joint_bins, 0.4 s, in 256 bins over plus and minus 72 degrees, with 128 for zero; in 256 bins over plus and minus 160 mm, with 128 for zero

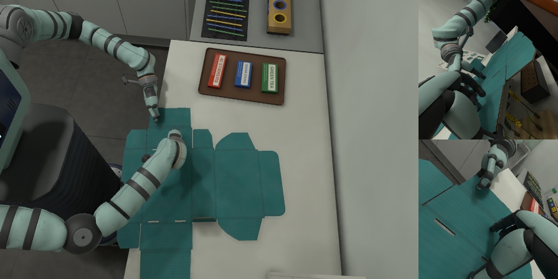R joints 69 16 -60 66 102 -68 -22, 497 93 11, 0 1 -100, -3 100 1, 61, tips 13 -11 103, 13 87 105, 5 37 62. L joints 7 48 -16 108 112 -54 -47, 410 197 0, 19 -41 -89, -38 81 -45, 31, tips 13 -9 91, 13 -69 92, 5 -36 62. Torso joints 230. Base. Camera 623 -301 941, -1 42 -91, 99 10 3

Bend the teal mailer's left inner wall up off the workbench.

128 128 128 128 128 128 128 193 128 128 128 128 130 128 128 128 128 146 140 117 134 121 118 153 99 128 128 128 128 128 128 128 128 128 128 128 128 128
